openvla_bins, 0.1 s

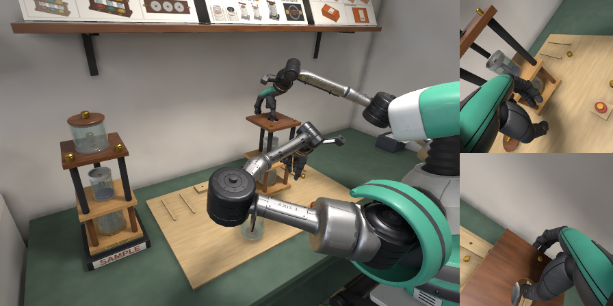R 142 -144 1035, 0 89 45, -53 -38 76, 65, tips 15 7 125, 24 87 125, 7 87 125, -10 42 63, -21 39 57. L 228 69 913, -3 87 49, 7 49 -87, 32, tips 14 -23 125, 24 -70 126, 6 -71 126, -10 -40 66, -21 -39 59. Base. Camera 660, 2 -89 -46

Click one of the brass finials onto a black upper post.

129 121 125 128 128 128 169 128 128 128 128 128 128 128 128 128 128 128 129 128 128 128 143 136 137 127 138 133 86 128 128 128 128 128 128 128 128 128 128 128 128 128 128 128 128 128 128
